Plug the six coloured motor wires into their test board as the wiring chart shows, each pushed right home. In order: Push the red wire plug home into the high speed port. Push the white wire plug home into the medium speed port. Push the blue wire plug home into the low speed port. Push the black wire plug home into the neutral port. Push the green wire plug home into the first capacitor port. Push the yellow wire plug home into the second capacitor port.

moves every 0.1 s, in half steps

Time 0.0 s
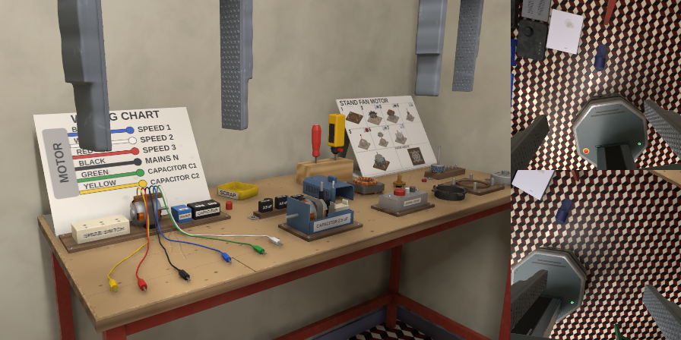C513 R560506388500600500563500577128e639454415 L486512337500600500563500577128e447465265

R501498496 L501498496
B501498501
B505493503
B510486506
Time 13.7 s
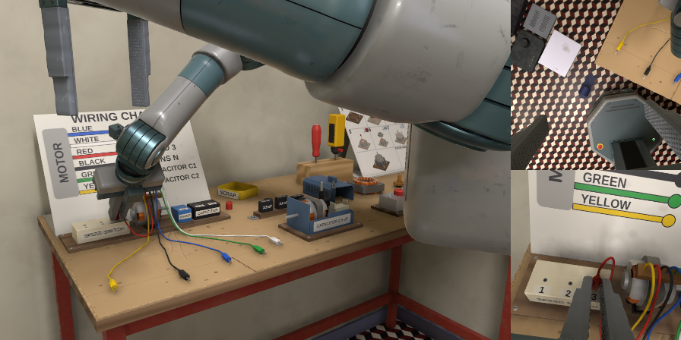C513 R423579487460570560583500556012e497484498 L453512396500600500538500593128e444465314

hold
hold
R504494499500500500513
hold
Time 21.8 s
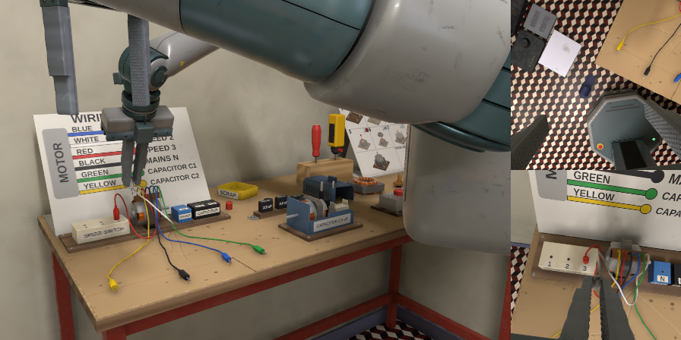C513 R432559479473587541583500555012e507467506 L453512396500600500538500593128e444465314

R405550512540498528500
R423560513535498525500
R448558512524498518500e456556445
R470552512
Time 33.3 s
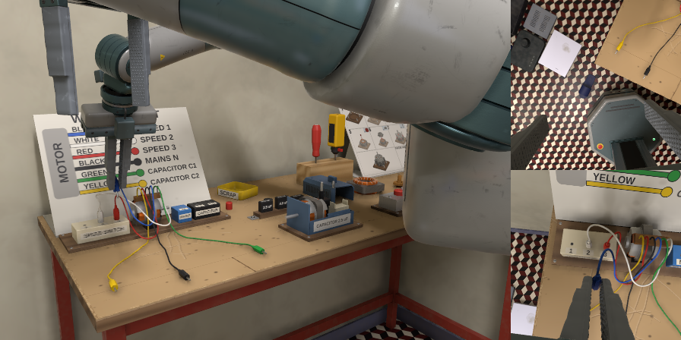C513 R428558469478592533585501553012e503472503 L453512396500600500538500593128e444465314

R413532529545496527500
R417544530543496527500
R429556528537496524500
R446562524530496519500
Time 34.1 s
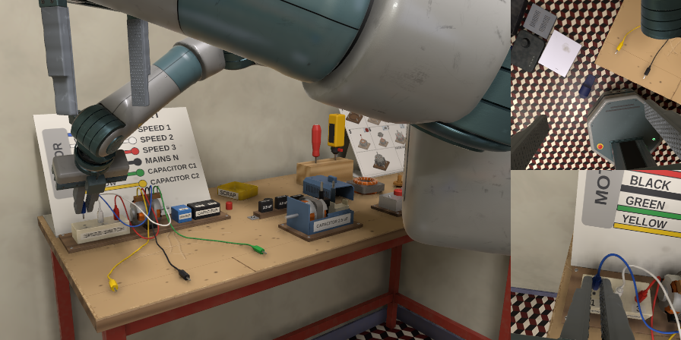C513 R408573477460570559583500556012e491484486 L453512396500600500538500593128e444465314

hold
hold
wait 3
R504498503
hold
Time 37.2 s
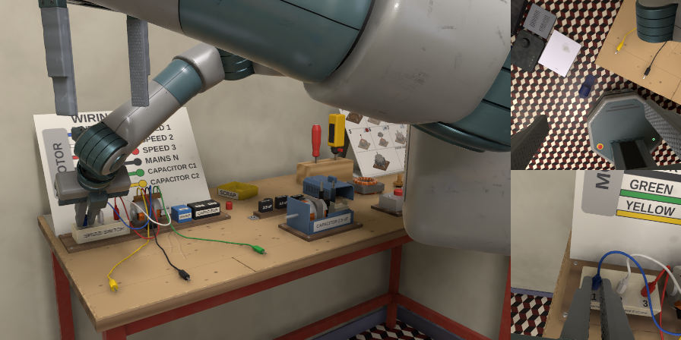C513 R408579477460570560583500556012e490489486 L453512396500600500538500593128e444465314

hold
hold
hold
R504494501500500500513
hold
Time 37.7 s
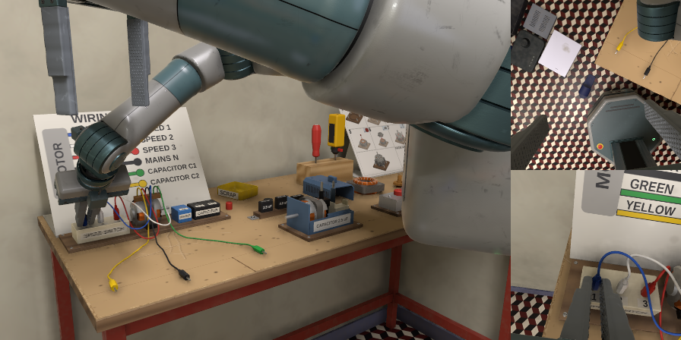C513 R408579477460570559583500556012e491489486 L453512396500600500538500593128e444464314

hold
hold
R507490493
R517474480
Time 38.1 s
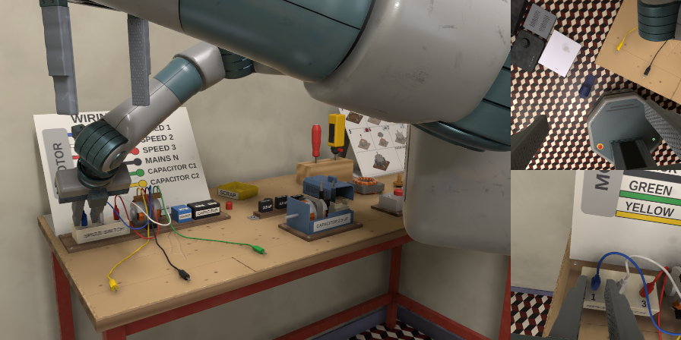C513 R408579477460570559583500556025e491488486 L453512395500600500538500593128e444465314

R534452463495500495500
R555436445483500489500
R568432439472500482500
R574440438465500477500
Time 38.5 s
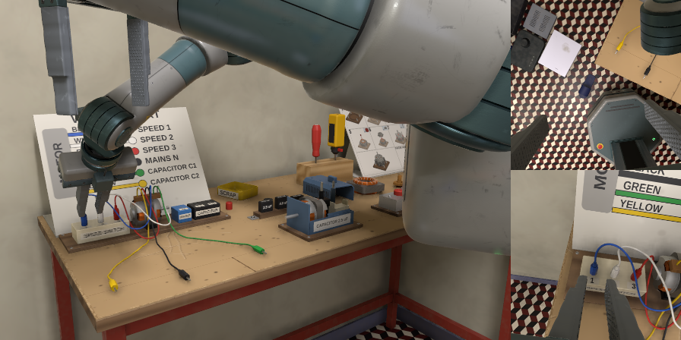C513 R416570469463576554583500556025e493480488 L453512395500600500538500593128e444465314

R575452444464500472500
R572462448462500472500
R572474452462500472500
R570480454460500472500
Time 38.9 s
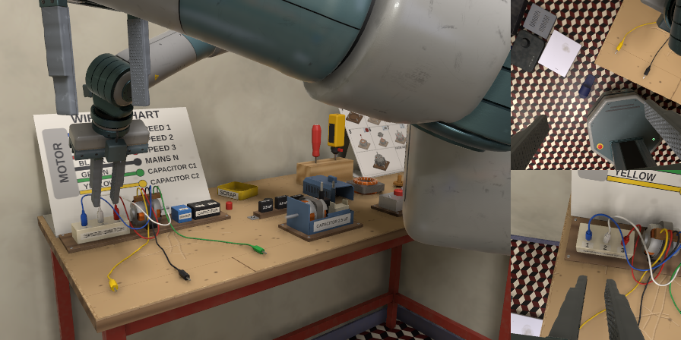C513 R427563459476590536583500556025e498475496 L453512396500600500538500593128e444465314

R569484458460500472500
R567488459460500472500
R564494461460500472500
R564498463460500472500
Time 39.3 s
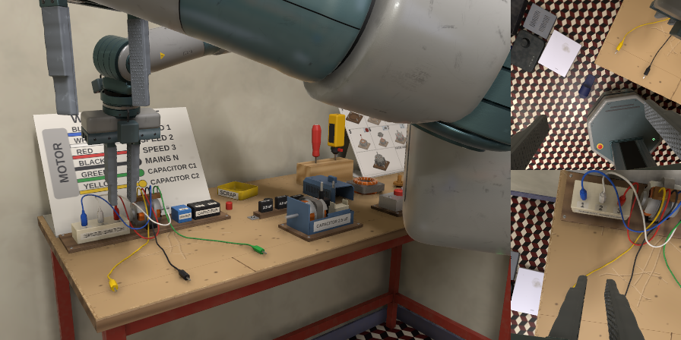C513 R438561452491599514582500557025e502477503 L453512396500600500538500593128e444465314

R564502465460500472500e520534539
R562504465462500472500
R562508467461500474500
R560514466461500474500
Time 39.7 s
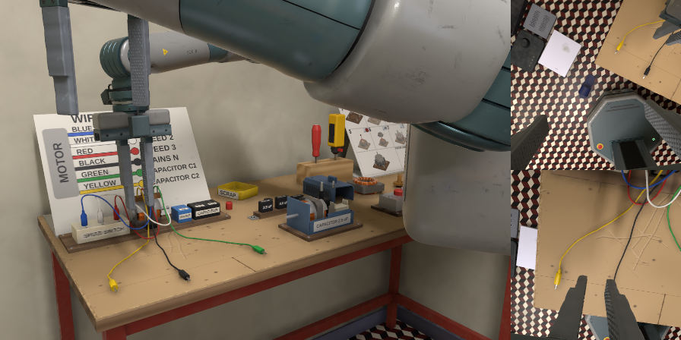C513 R449562446507599491582499557025e505483510 L453512396500600500538500593128e444465314

R557518470459500474500
R557522470460500472500
R555526472460500472500
R555532472462500472500
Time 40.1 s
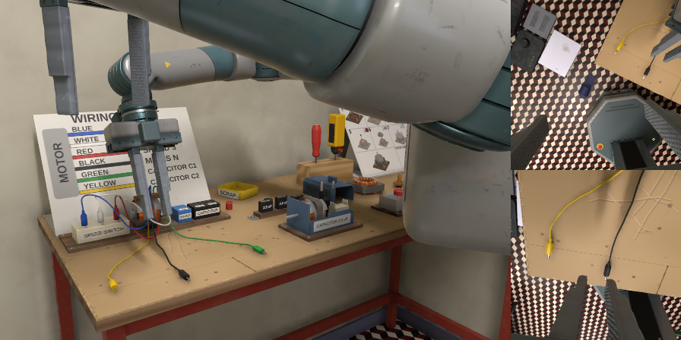C513 R458566441522592469582500557025e509494516 L453512396500600500538500593128e444465314

R552542475461500474500
R550554477461500474500
R543562480463500474500
R533568483469500477500
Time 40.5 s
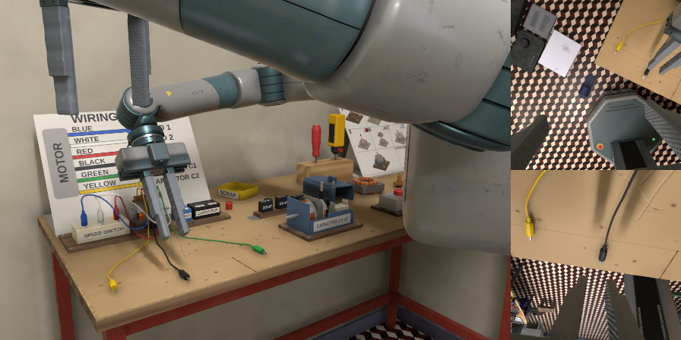C513 R466574437535579450582500557025e512509519 L453512396500600500538500593128e444465314

R522562489478500485500e505570491
R515552492e501546490
R509534497e497524491
hold
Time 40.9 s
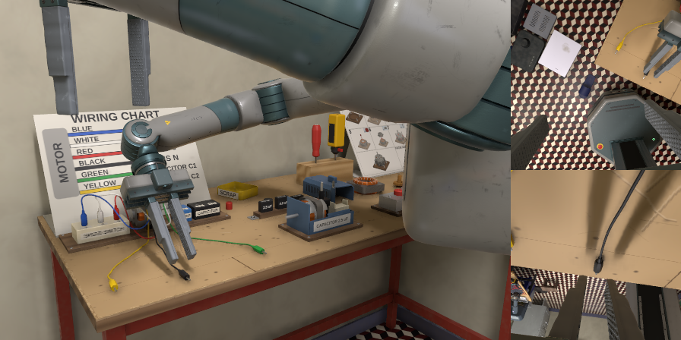C513 R469583436540571442582500557025e513518518 L453512396500600500538500593128e444464314

R502506500500500500500
hold
hold
hold
hold
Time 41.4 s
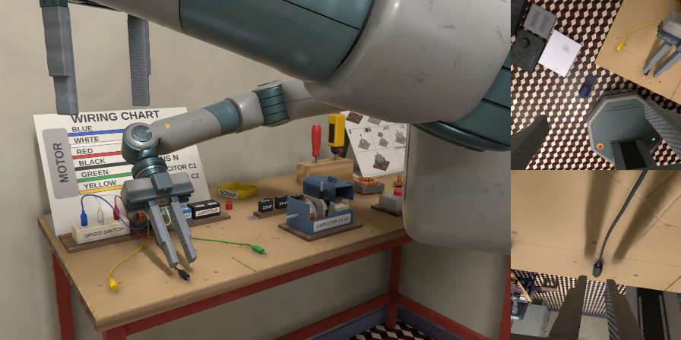C513 R469585436541571442582500557025e513519517 L453512396500600500538500593128e444465314

hold
R502496498
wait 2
R500498498
hold
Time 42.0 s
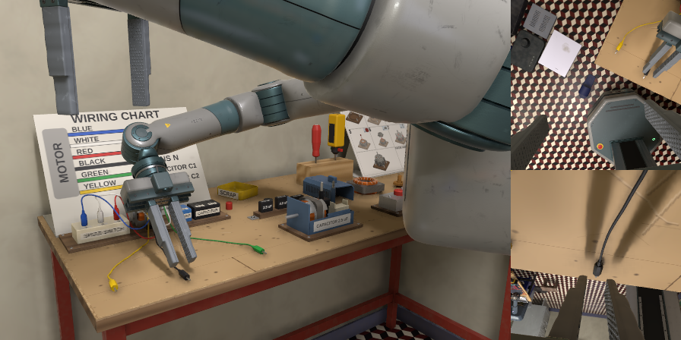C513 R469584435540571442582500557025e513519517 L453512396500600500538500593128e444465314

hold
hold
R504510501500502500500
R504522503
R504528503500504500500
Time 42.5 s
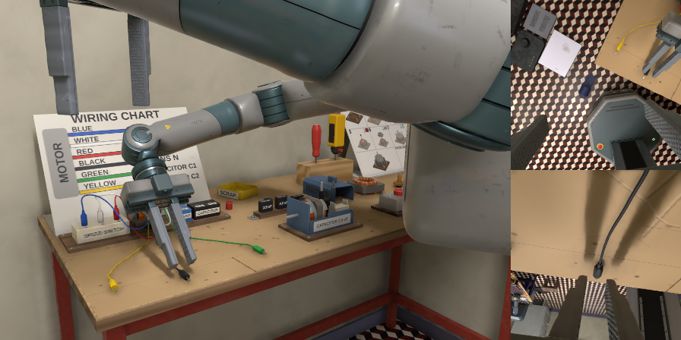C513 R469586435540571442582500557025e513519517 L453512396500600500538500593128e444465314

R504524501
R502516500
R502508500500500502500
hold
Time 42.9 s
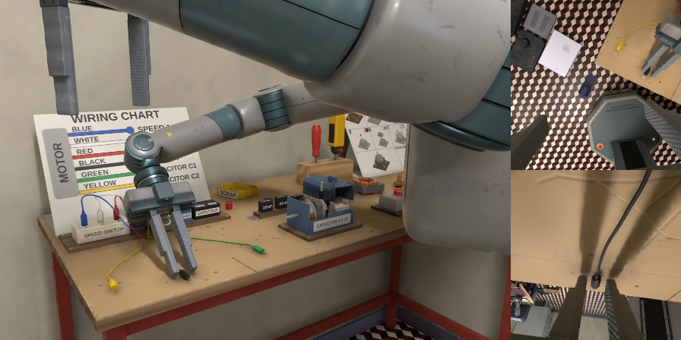C513 R469589436539571441583500556025e514522517 L453512396500600500538500593128e444465314

hold
hold
R502500500500500500475
hold
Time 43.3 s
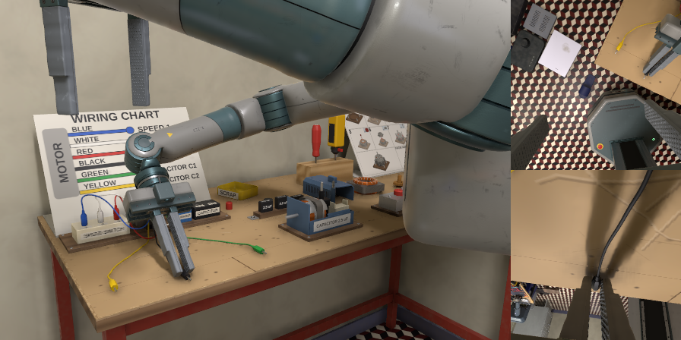C513 R469590436539571441583500556012e514522517 L453512396500600500538500593128e444465314

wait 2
R502494498
R502474502504500503500
R501446506507500505500
R499416522518500513500
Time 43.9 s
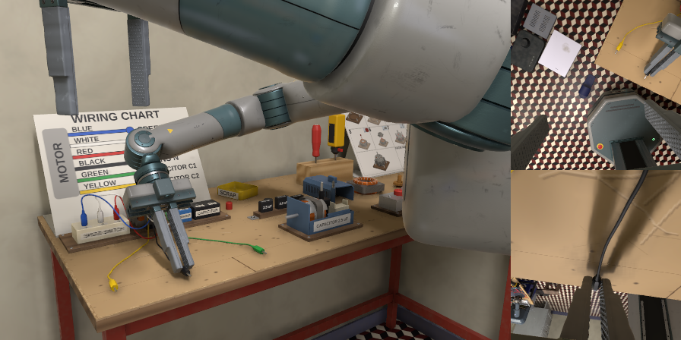C513 R469586436538572443583500556012e514519518 L453512396500600500538500593128e444465314

R496400538528500518500e506396527
R494400554535500523500
R495410564539500526500
R493426572541500526500
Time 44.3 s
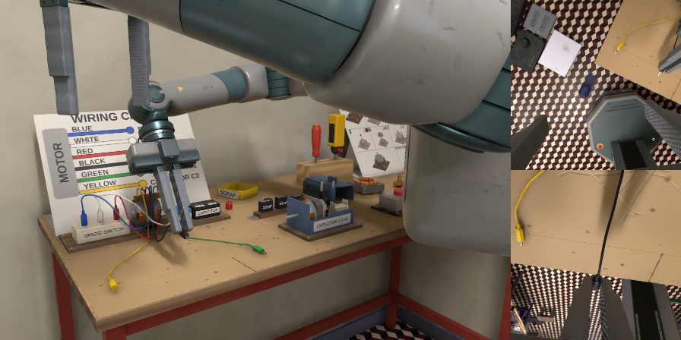C513 R468572442530584454583500555012e516501523 L453512396500600500538500593128e444465314

R491438575543500527500
R490450579543500527500
R488458579542498529500
R488464581542498529500
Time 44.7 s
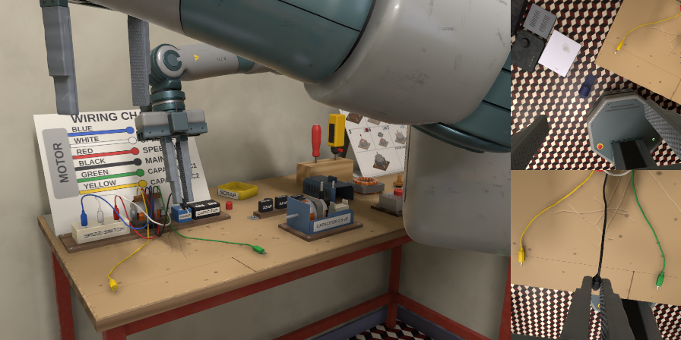C513 R466562457514597479583500556012e521487527 L453512396500600500538500593128e444465314

R488470583542500529500
R487476585542500529500
R487482587540500528500e521456507
R487488587541500526500
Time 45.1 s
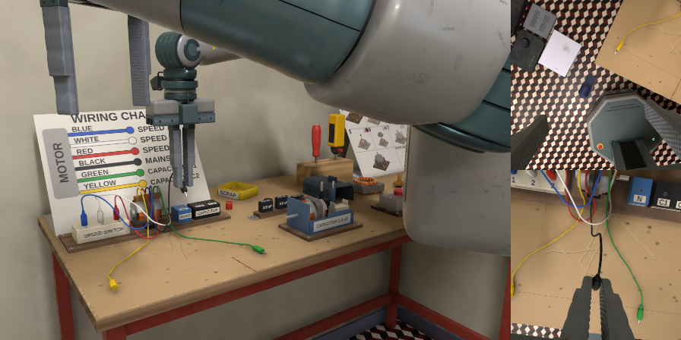C513 R463558471497600503583500556012e525478529 L453512396500600500538500593128e444465314

R487492587541500526500
R487498587542500529500
R485504587542500529500
R485512587542500529500
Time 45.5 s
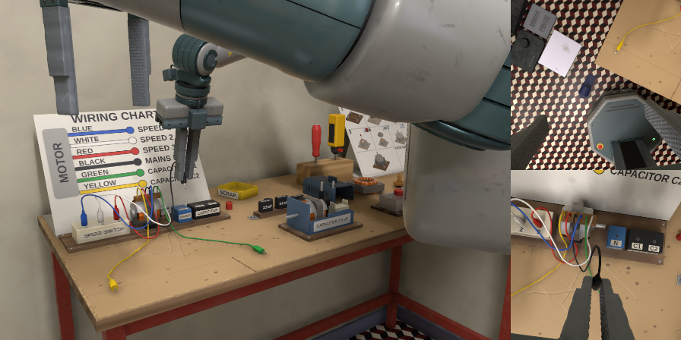C513 R461557485484596524583500556012e528475530 L453512396500600500538500593128e444465314

R485520585542500529500
R485532585542500529500
R484542581540500528500
R486552569537500524500e481544495
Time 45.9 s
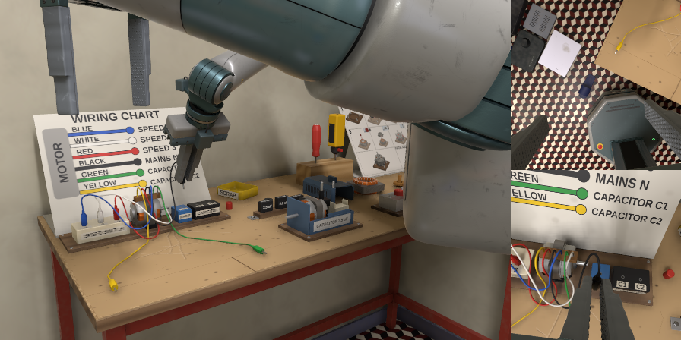C513 R458562501468581549583500556012e529478531 L453512396500600500538500593128e444465314

R486558555529500521500e481548495
R491554535518500513500e479542491
R495544519
R499524508
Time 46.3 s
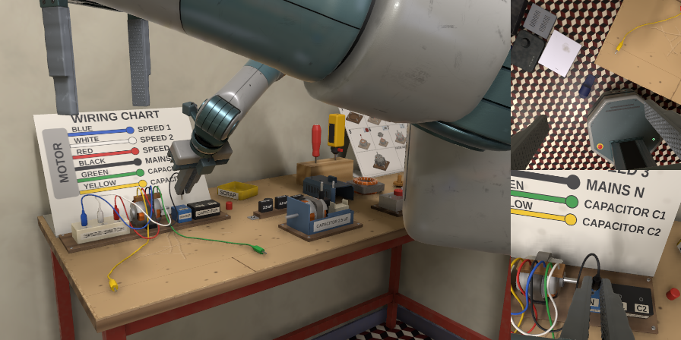C513 R456572509461571559583500556012e526485531 L453512396500600500538500593128e444465314

hold
R502502500
hold
hold
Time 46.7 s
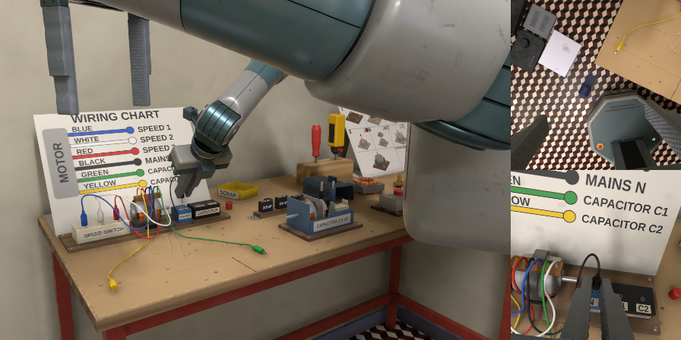C513 R456573509461571559583500556012e526486531 L453512396500600500538500593128e444465314

hold
hold
R498504498502500502500
R497508495
R499512496
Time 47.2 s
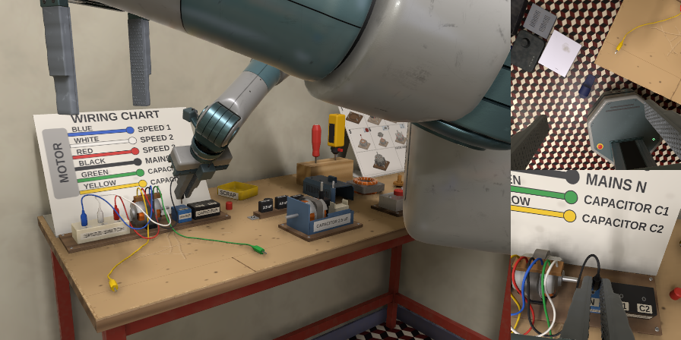C513 R456574509460570559583500556012e526487531 L453512396500600500538500593128e444465314

R500510498
R500512498
R502514498
R502518498
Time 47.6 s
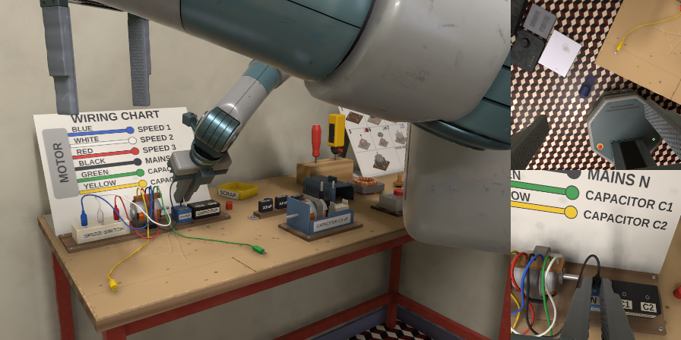C513 R455576509460570559583500556012e525488530 L453512396500600500538500593128e444465314

R502520498
R502526498
R502528500
R502526500
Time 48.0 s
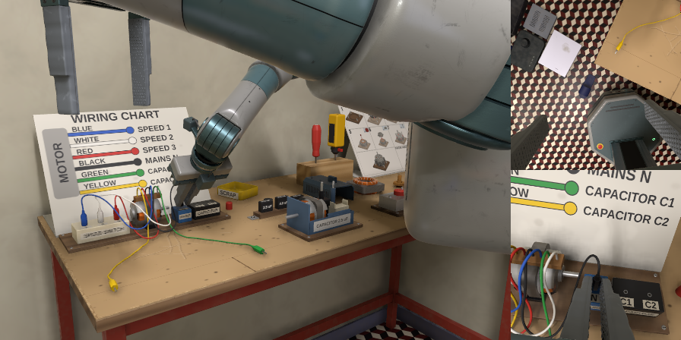C513 R455578509460569560583500555012e524490530 L454512396500600500538500593128e444465314

R502524500
hold
hold
R502508498
R502502498
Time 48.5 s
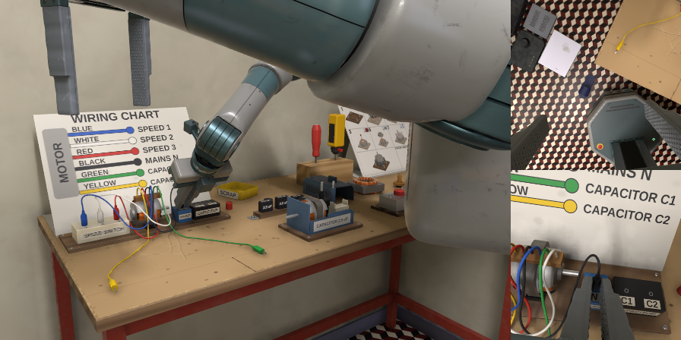C513 R455579509459569560583500555012e524491529 L454512396500600500538500593128e444465314

R502496498
R502494498
hold
hold
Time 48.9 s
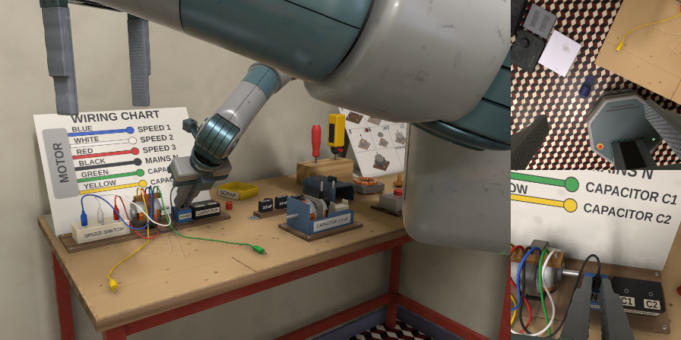C513 R455579509460570559583500556012e524490530 L453512396500600500538500593128e444465314

R502494498500500502513
hold
R502494498
hold
R502496498
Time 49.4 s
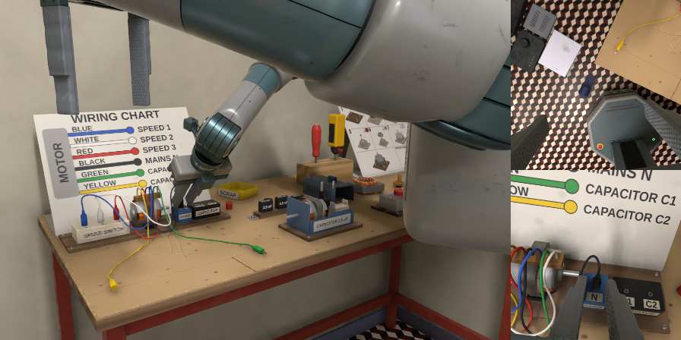C513 R455579509460570559583501556025e525490530 L454512396500600500538500593128e444464314

R510482485
R523462471498500498500
R540442451489500492500
R554432437478500485500
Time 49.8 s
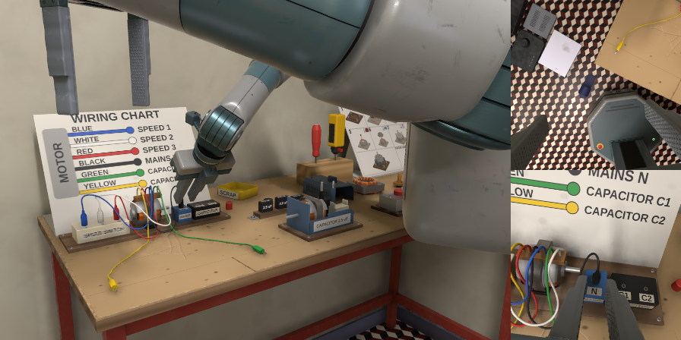C513 R458574505461571558583501556025e525487530 L453512396500600500538500593128e444465314

R563436433469500477500
R564446435465498475500
R561460440462500472500
R557470446462500472500e539468520
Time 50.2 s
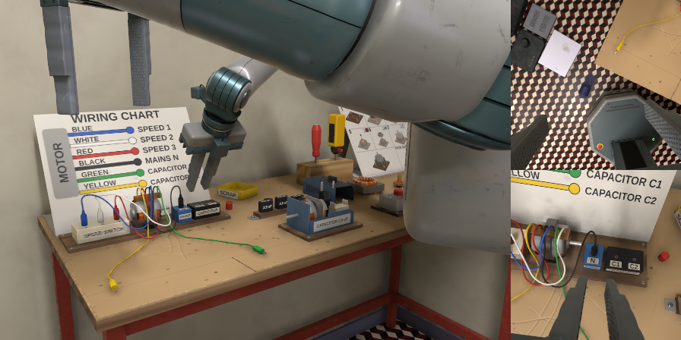C513 R468565494471585543583500556025e531479533 L454512396500600500538500593128e444465314

R554476449460500472500
R554482451460500472500
R553486453460500472500
R551492455460500472500
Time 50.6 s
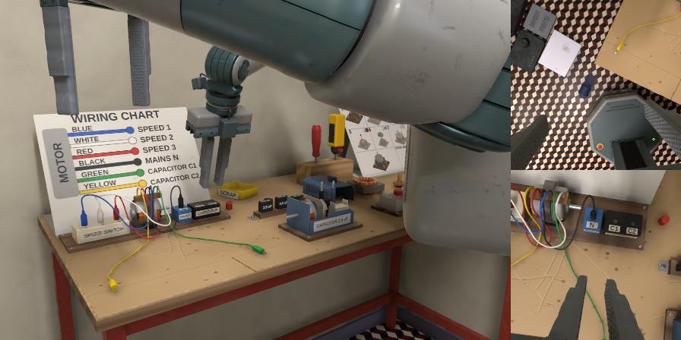C513 R477561486485596522583500556025e537476536 L453512396500600500538500593128e444465314

R549496457462498472500
R549500459462498472500
R547502458461500474500
R546506460461500474500
